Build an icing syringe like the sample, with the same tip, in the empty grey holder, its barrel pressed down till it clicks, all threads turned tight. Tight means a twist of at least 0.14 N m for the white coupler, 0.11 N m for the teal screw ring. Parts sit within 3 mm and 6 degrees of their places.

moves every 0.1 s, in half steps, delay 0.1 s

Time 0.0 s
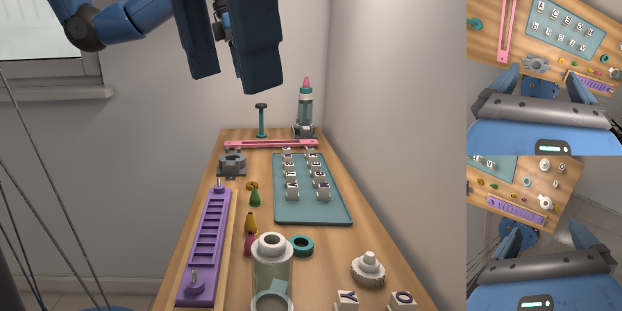C521 R497508316515598508546500411094e414478321 L504521424518598495508493401094e418492431

hold
R491506501 L489502490500502500500
R476516503 L473506472500504500500
R460524506 L452510453498506499500
R448530506 L432512438497510501500
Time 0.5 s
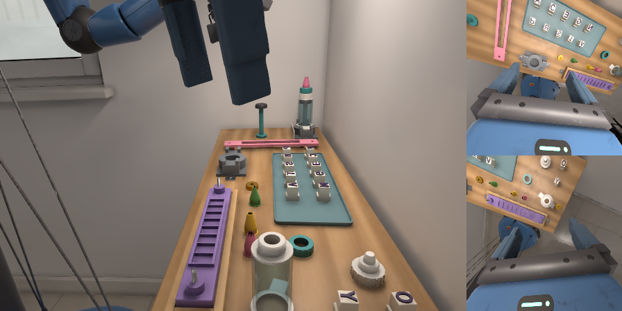C521 R493511316515599508546500411094e409481322 L498523419518598494505492400094e413493430

R448528506 L417512433497512501500
R458522505 L412510436497512501500
R475512505 L409508443497512501500
L408506451497514501500
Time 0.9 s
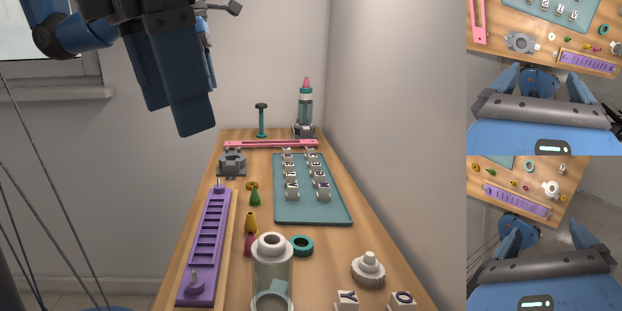C521 R484516317516598508546500411094e401486323 L479525405517598491496491400094e397496431

L422504462497512501500
L441502475499508502500
L464500486499504502500
L485498495
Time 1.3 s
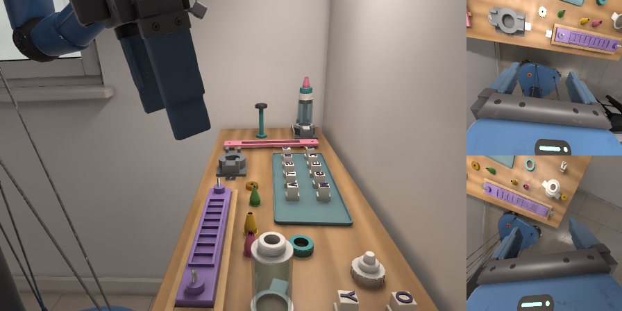C521 R484516318515598508546500411094e401486323 L466526399516598489490491401094e387496434

hold
hold
hold
R500500500 B501501504
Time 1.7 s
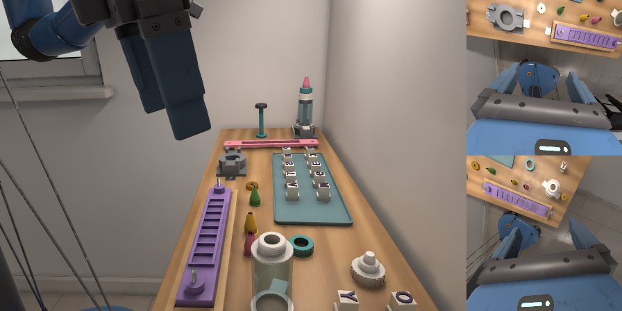C521 R484516318515599508546500411094e401486323 L465525398515598489490490401094e387496434

L500500500 B505503513
B510506526
B516510538
B520513549
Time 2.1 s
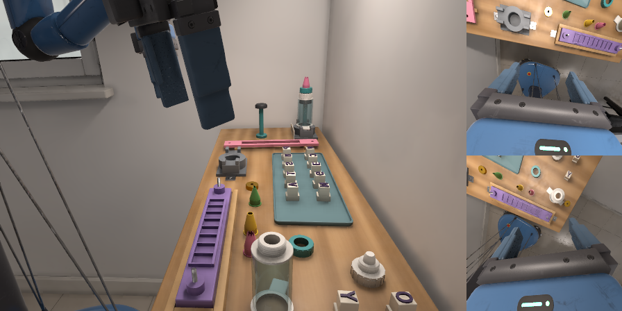C521 R492516328515598510552500415094e410486328 L468525407516598490497491400094e388496437

B523516558
B525518565
B527520571
B528520574
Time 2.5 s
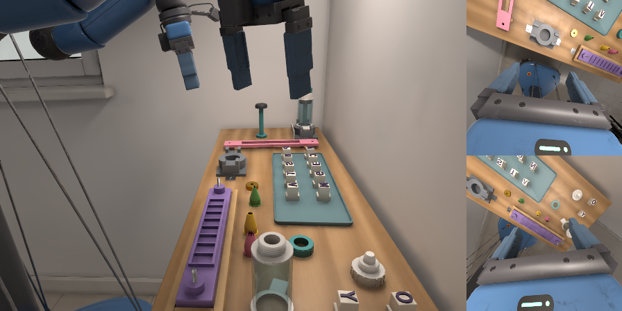C521 R515516361512598512568500427094e433486345 L475526434518598493517491402094e390496448

B528520574
B527519573
B526518569
B524517562
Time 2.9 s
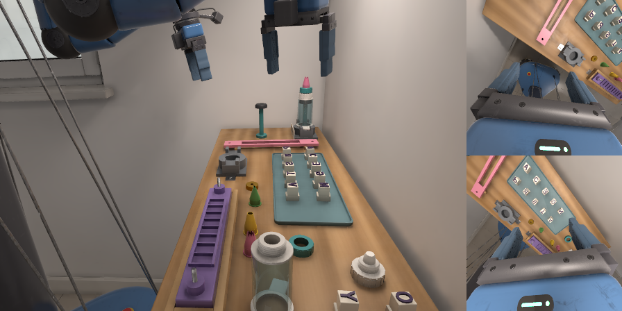C521 R530516403509599514583500444094e454486368 L476526465519598497538490408094e390496459

B521515554
B517512545
B512508533
B508505520
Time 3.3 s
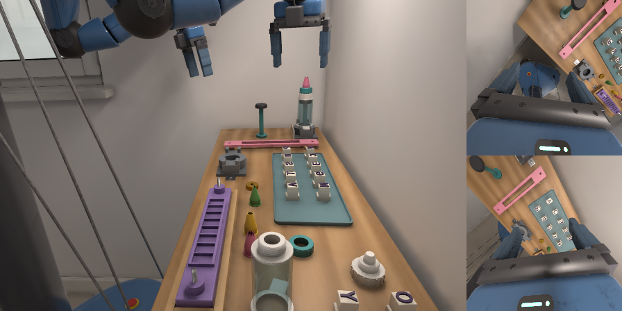C521 R535517431507599515590500456094e465486385 L472526485519598500551490414094e388496466

B503501508
hold
hold
hold
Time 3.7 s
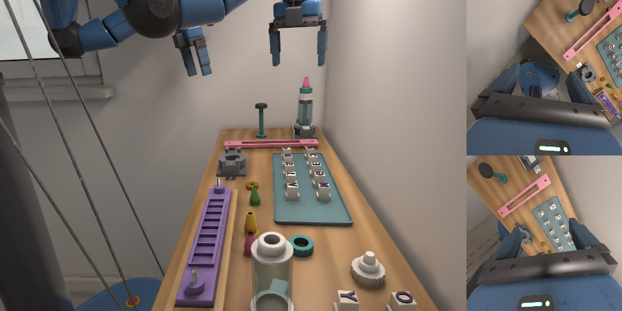C521 R535516432507599516590500457094e466486387 L472525485519598500552490415094e388496466

hold
hold
hold
hold
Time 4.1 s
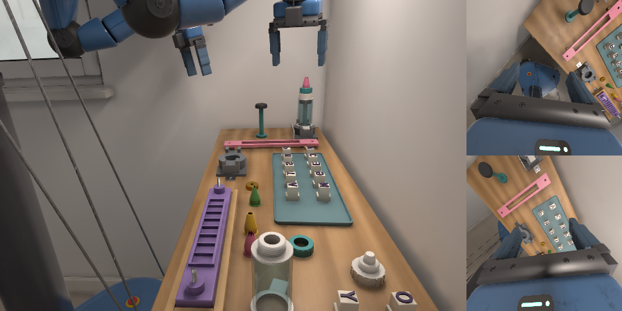C521 R535516433507599516590500457094e466486387 L472526486519598500552490415094e388496467

hold
hold
R493496515508500496500
R484498537515498492500
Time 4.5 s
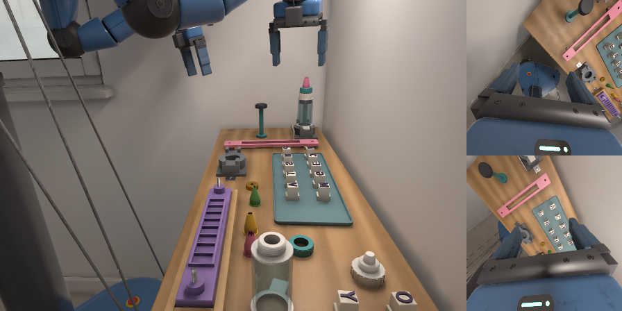C521 R535516434508598518590500457094e465487386 L472525485519598500552490415094e388496467

R475514557525498489500
R472532569530498486487
R470542574532498485500
R468544574535498484470
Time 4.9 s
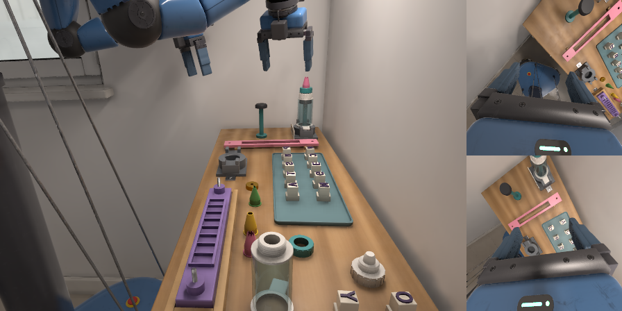C521 R529522448517591537591500459094e455491383 L472526486519598500552490415094e388496467

R468546572537498484500
R471548570535498484465
R471548570535498484500
R469548570537498484500
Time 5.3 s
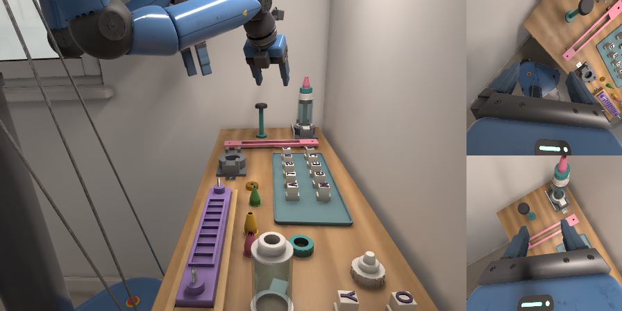C521 R523532464526576560592500460058e445494379 L472525486519598500552490415094e388496467

R470548568534498486500
R471546562532498485500
R478536550527498488500
R483526534520500492500
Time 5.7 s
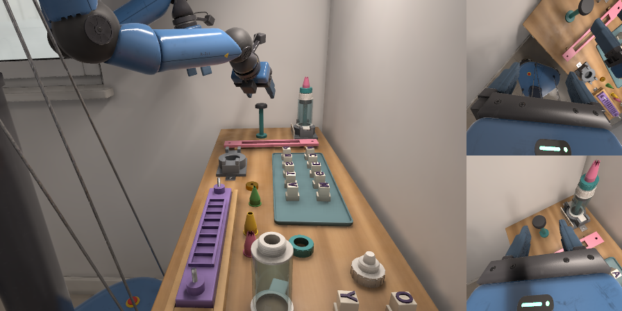C521 R516542477532557576592500462058e441495378 L472525486519598500552490415094e388496467

R492512518512500495500
hold
R500500500
hold
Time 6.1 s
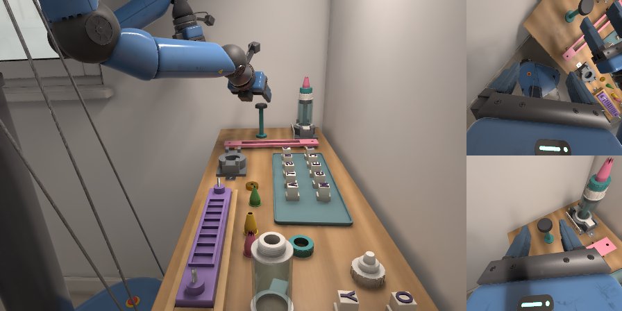C521 R515544480533553579592500461058e441495378 L472525486519598500552490415094e388496467

R499502502
R504514514
R510530528
R514538536
R516538537
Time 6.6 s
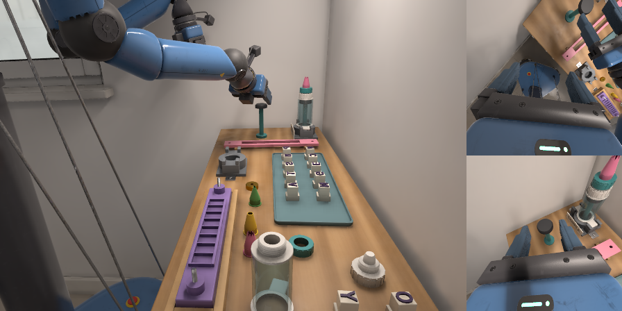C521 R517548484533552579592500462058e446493384 L472525486519598500552490415094e388496467

R512530527497500501500
R508520515497500501473
R502510507500500500500
hold
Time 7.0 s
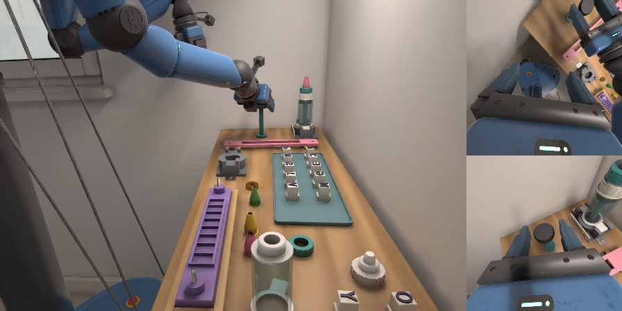C521 R519554489532553578592500462058e451491389 L472526486519598500552490415094e388496467

hold
hold
hold
hold
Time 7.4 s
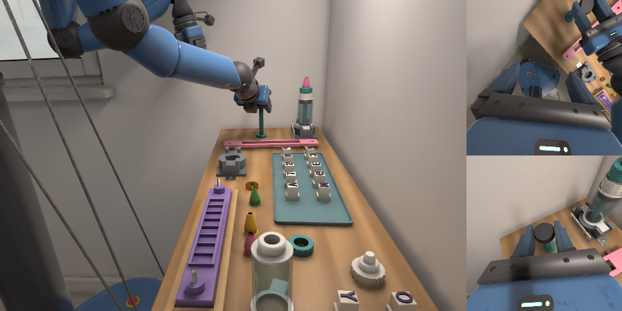C521 R519554489533553578592500462037e451491389 L472525486519598500552490415094e388496467

hold
R500500500500500500494
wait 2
R498494499500492500500
R496486499500482500500
R492482498500472500500
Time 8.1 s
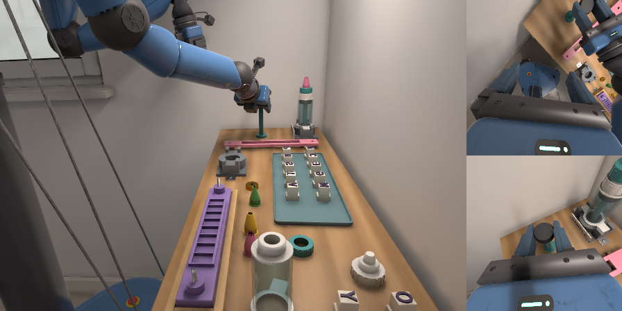C521 R519553489529553580594500466036e451491389 L472526486519598500552490415094e388496467

R490480493500466500500
R487482489500462500500
R485486489500462500500
R487488489500462500500
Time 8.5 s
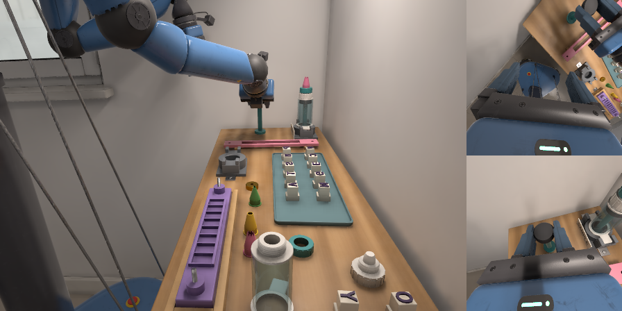C521 R516550487508553584600500491036e456489389 L472525486519598500552490415094e388496467

R487490487500462500500
R487490487500462500500
R485492487497462501500
R488494486490464499500
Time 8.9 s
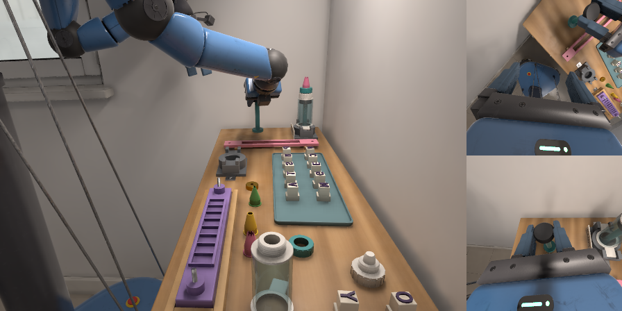C521 R513547485483553583598500520036e465485392 L472525486519598500552490415094e388496467

R490498486483468494500
R492500487480470491500
R492500487480470491500
R494498487480470489500
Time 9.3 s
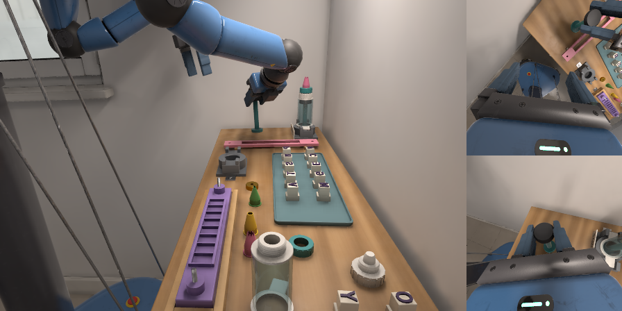C521 R511547482467564569590500543036e471480397 L472526486519598500552490415094e388496467

R494500486481470488500
R494500486481470488500
R496500486482470486500
R497498489482470484500
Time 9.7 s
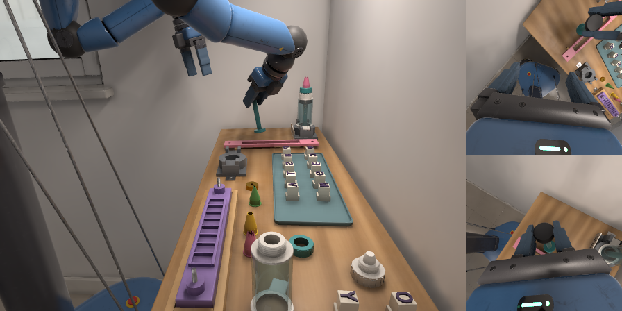C521 R510547478459576551578500563036e475476403 L472526486519598500552490415094e388496467

R495500488482470484500
R496500486484470484500
R498498487487470483500
R500498487487470481500
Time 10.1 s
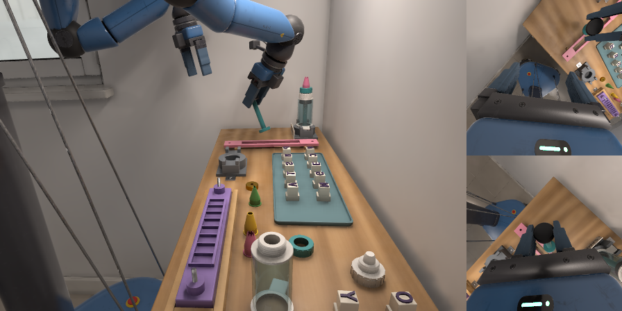C521 R509547476460586531561500579036e475473407 L472526486519598500552490415094e388496467

R497498489489468482500
R497498489489468482500
R500498487491470482500
R500500487492470480500
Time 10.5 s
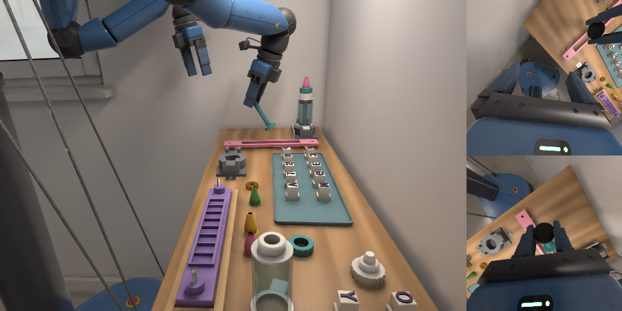C521 R509547473468593514540500592036e473473410 L472526486519598500552490415094e388496467

R499498489494468481500
R499498489496468480500
R501498490496470480500
R501498490496470480500
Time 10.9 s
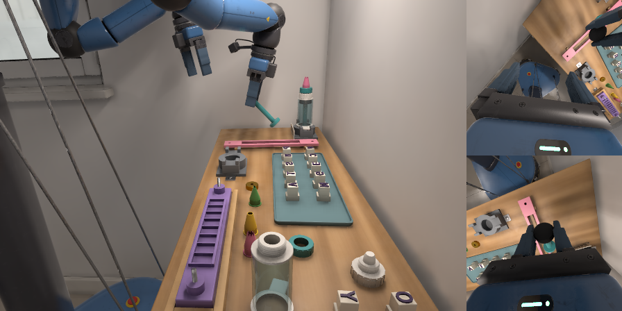C521 R509547470480598504517500599036e468476409 L472526486519598500552490415094e388496467

R502496492499470479500
R501498492500468479500
R499498491500468481500
R497496491500466487500
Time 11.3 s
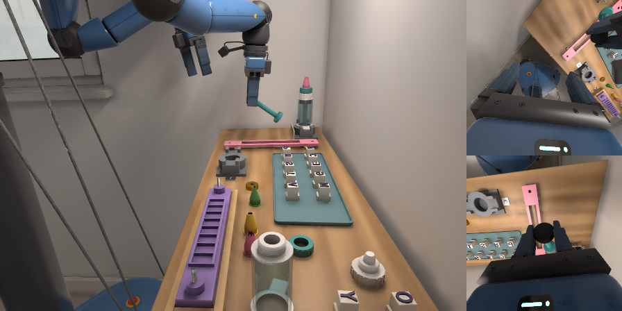C521 R510546469495600500493500600036e462481406 L472526486519598500552490415094e388496467

R495496490500464494500
R495496488501464498500
R495496488500462500500
R495496488500462500500
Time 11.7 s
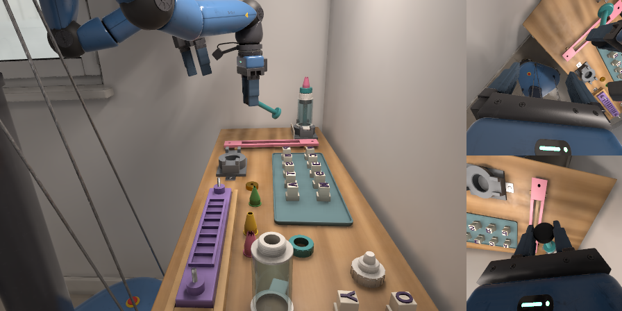C521 R509545466500600500466500594036e459483403 L472525486519598500552490415094e388496467

R494496487500464500500
R492496487500464500500
R492494487500462500500
R494496487500462500500
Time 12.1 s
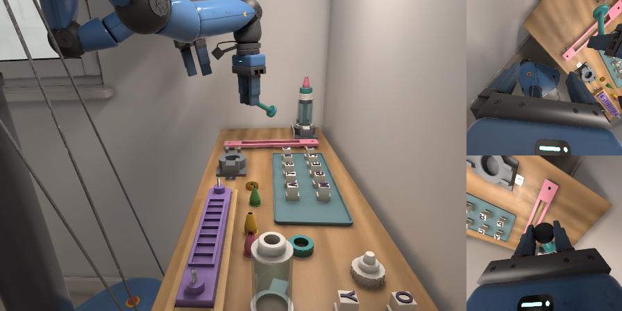C521 R507545463500600500440500580036e457485401 L472526486519598500552490415094e388496467

R494496487500462500500
R493496489500464500500
R492496487500464500500
R492496487500462500500
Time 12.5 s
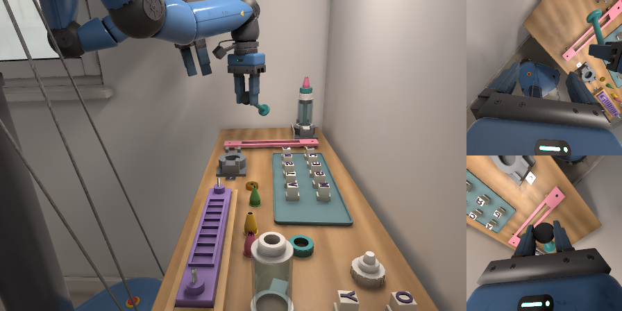C521 R506544461500600500420500560036e455487398 L472526486519598500552490415094e388496467

R493496489500464500500
R494498492499478502500
hold
hold
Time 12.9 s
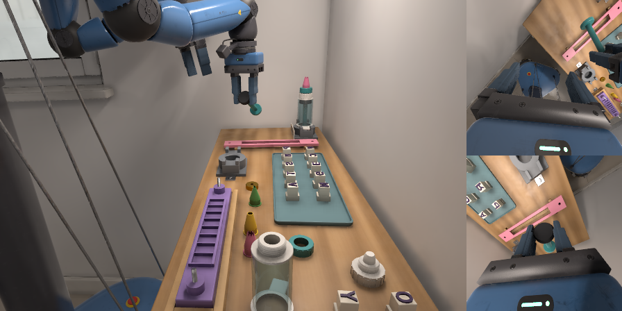C521 R504543459500600500409500542036e454488397 L472525486519598500552490415094e388496467

hold
hold
R497498495501484498500
R493496489501468498500
R492496487500464500500
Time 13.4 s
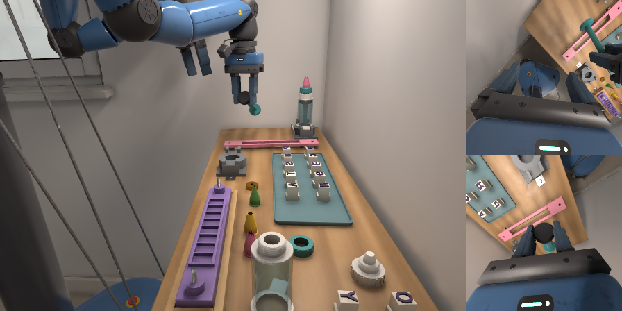C521 R504543458500600500406500534036e453488395 L472526486519598500552490415094e388496467

R492496487500462500500
R490498486500462500500
R490496486498464499500
R492496485496464501500
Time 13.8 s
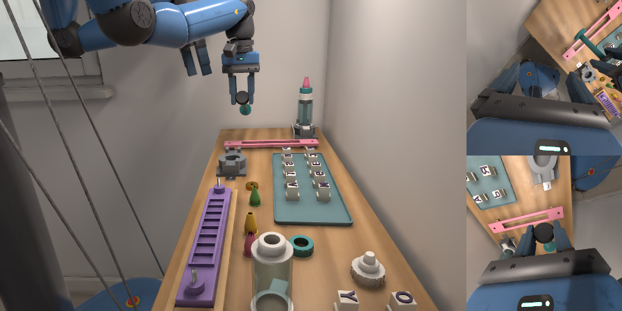C521 R502542455500600500400500506036e451490393 L472525486519598500552490415094e388496467

R492496485492464499500
R494498486486466498500
R495498488482468496500
R495496488480468496500
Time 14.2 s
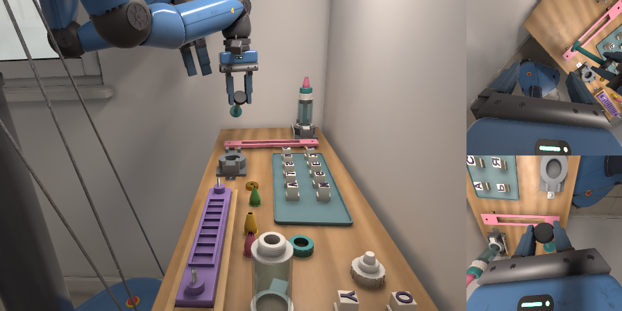C521 R501542452502600492402501479036e451489394 L472525486519598500552490415094e388496467

R496496486481468494500
R498496487482470492500
R498498487482470492500
R498498487482468490500
